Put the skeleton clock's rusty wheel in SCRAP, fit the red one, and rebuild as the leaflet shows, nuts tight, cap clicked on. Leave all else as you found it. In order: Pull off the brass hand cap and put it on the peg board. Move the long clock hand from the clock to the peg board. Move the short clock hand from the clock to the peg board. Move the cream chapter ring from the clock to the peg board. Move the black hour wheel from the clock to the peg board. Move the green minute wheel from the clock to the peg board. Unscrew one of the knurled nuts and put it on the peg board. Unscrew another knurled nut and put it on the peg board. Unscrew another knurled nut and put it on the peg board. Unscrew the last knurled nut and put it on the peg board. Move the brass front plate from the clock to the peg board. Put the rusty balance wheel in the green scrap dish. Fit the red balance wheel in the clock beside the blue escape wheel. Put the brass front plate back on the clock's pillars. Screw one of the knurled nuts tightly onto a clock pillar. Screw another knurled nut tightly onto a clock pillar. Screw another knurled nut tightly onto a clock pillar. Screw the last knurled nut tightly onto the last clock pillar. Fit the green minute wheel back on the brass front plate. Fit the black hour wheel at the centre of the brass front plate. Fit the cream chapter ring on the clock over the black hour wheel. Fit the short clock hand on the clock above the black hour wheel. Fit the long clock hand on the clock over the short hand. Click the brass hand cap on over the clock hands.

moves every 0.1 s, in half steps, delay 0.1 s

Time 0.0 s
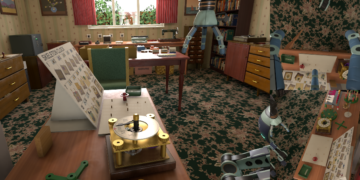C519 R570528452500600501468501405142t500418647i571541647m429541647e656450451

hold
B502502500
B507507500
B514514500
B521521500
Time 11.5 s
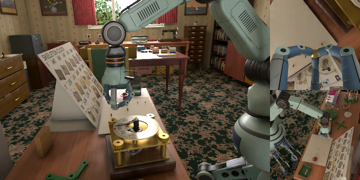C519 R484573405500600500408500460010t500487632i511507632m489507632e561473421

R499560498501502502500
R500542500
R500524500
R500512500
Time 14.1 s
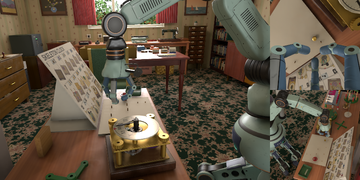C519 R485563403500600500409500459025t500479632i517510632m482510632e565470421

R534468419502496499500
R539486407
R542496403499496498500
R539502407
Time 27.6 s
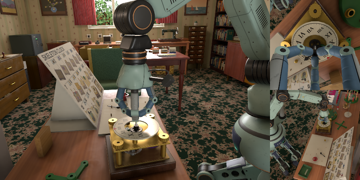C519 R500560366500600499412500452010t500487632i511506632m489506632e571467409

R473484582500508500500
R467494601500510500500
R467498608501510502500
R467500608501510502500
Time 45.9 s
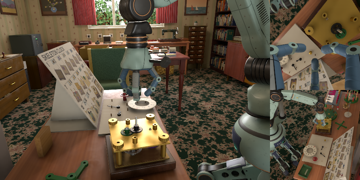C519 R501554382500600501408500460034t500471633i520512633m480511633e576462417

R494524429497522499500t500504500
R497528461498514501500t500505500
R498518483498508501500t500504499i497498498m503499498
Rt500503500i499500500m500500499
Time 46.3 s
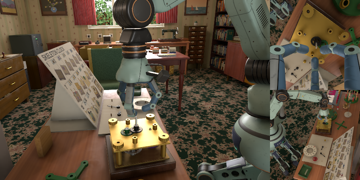C519 R500558366500600500403500476026t500477633i518510633m482510633e571467409

Rt500501500
R501500502m499501501
R501504502
R500524500
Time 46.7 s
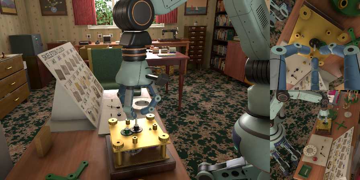C519 R500559365500600500403500477024t500480633i517510633m483510632e571467409

R500546500
R500550500
R500540500
R501520502
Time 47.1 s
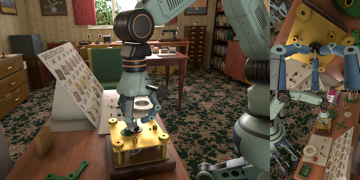C519 R500567365500600500403500477024t500480633i517510633m483510633e568469408

hold
R500500500
hold
Rt500505500i496497500m504497500
hold
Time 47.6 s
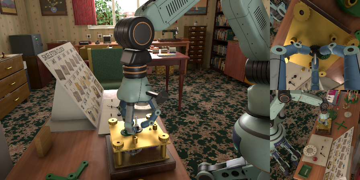C519 R500569366500600500403500477024t500480633i517510633m483510633e568470408

Rt500505500i495497500m504497500
Rt500504500i495497500m505497500
Rt500504500i495497500m505497500
Rt500504500i495497500m505497500
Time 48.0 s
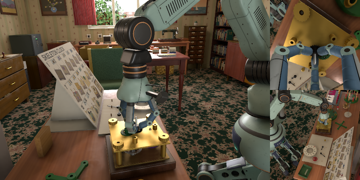C519 R500569366500600500403500477012t500486633i512507633m487507633e568470408

Rt500501499i497498498m502499498
Rt500503497i494497495m505497495
Rt500505495i491495492m508496492
Ri492496493m508496494
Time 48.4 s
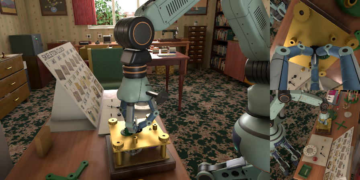C519 R500569366500600500403500477009t500487632i510506633m489506633e568470408

hold
hold
R500486500t500504498
R500474500
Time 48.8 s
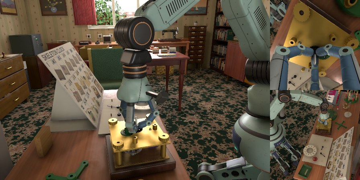C519 R500569366500600500403500477008t500487631i510505632m489506632e568470408

R500468500
R500466500
R500466500
R499468503
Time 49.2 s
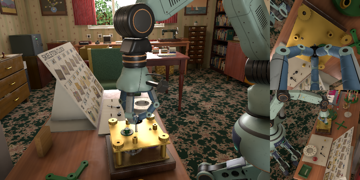C519 R500562365500600499403500477008t500487632i510505632m489506632e570468408

R496468509
R486468521
R469478548
R455488573502502499500
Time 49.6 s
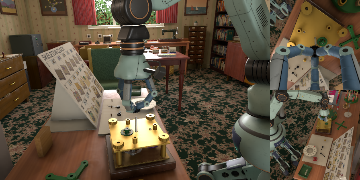C519 R498555369500600499403500477008t500487632i510505632m489506632e571467410

R445494588
R442498592501502502500
R441500594
R443502593500502500500
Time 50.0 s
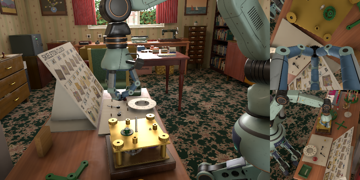C519 R486554388500600500402500479008t500487632i510505632m489506632e567469415

R444514591
R447530584501502502500
R461556563
R477578537503502501500
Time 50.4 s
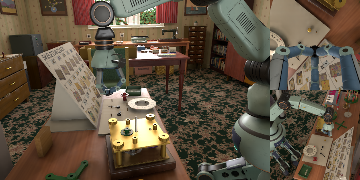C519 R475559407500600499402500480008t500487632i510505632m489506632e560475421

R489592517
R496592505501502502500
R500580500
R502564499
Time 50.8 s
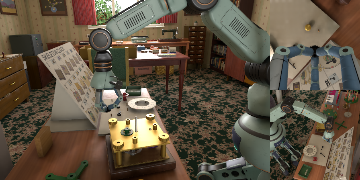C519 R473578410500600500402500481008t500487632i510505632m489506632e553481422

R500544500
R500526500
R500510500
hold
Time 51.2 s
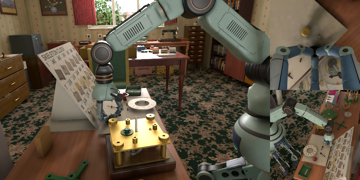C519 R473587410500600500402500481008t500487632i510505632m489506632e550484422

hold
R500500500
R500502500
R500504500
R500500500
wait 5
Rt500504497i493497496m507496495
Rt500502499i497498498m503498498
Rt500499500i501500500m500500501
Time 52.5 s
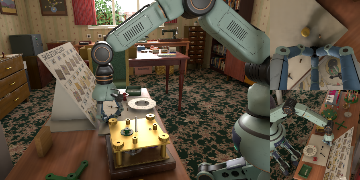C519 R473587410500600500402500481008t500487632i510505632m489506632e550485422

Rt500498500i502501500m498501500
Rt500496500i503502500m496502500
R500500500t500494500i506504499m494504499
Ri506504500m495503500
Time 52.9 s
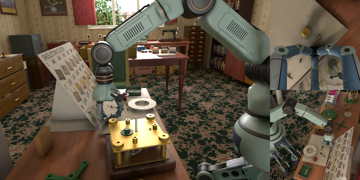C519 R473587410500600500402500481015t500484632i513507632m486507632e550485422

Ri504503500
Rm499501501
Rt500500501
R500498500
R500486500
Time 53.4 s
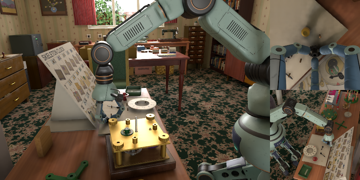C519 R473587410500600500402500481025t500480633i518510632m482510633e550485422

R500468500
R500446500500508500500
R500428500500520500500
R502416495500530500500
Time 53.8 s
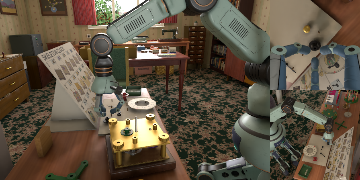C519 R473578411500600500401500485024t500480633i518510632m482510633e552482422

R505412488499536498500
R515420469499538498500
R526432443500542500500
R538458421500544500500
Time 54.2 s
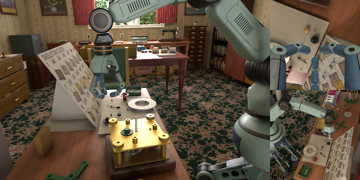C519 R475560406500600500401500512024t500480633i518510632m482510633e558476421

R544482407499544498500
R545496401499544498500
R544500400499546498500
R545502401499546498500
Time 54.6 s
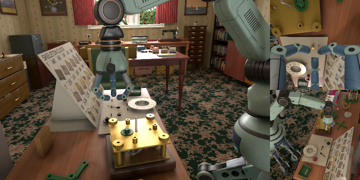C519 R484556386500600500410500544024t500480633i518510632m482510633e564472415

R543504402500544500500
R537510420500538500500
R525516444499530498500
R514516470499518498500
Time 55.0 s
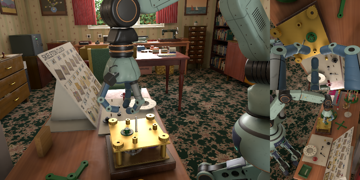C519 R493558367500600501428499569024t500480633i518510632m482510633e566471408

R505508488
hold
hold
R498502501
R498516501
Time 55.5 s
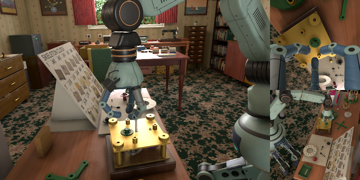C519 R494559364500600500431500573024t500480633i518510632m482510633e566471406

R501530502498500501500
R501542502
R500546500
R499540498
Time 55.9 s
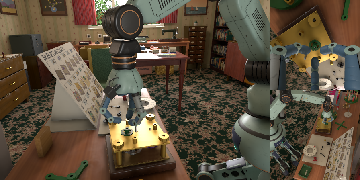C519 R494565364500600500432500573024t500480633i518510632m482510633e565472406

R500524500
R500512500
hold
R500500500
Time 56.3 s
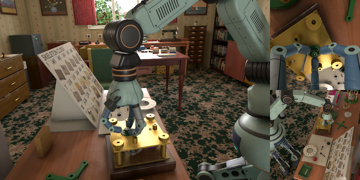C519 R494571364500600500431500573024t500480633i518510632m482510633e563474405

hold
Rt500505500i496498501m505497500
hold
Rt500505500i496498501m505497500
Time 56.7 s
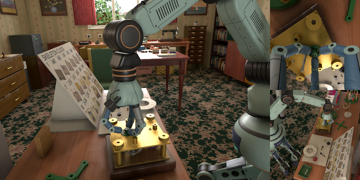C519 R494571364500600500431500573020t500483633i516510633m484509633e563474405

Rt500504500i495497500m505497500
Rt500504500i495497500m505497500
Rt500500499i495497499m503499499
Rt500501499i499499499
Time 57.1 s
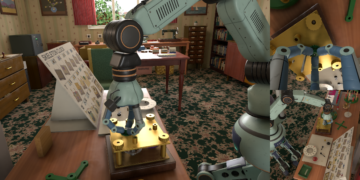C519 R494571364500600500431500573010t500487633i511507634m489506634e563474405

Rt500503497i496498496m505497496
Rt500506497i493496495m507496495
Rt500507496i492495494m509494494
hold
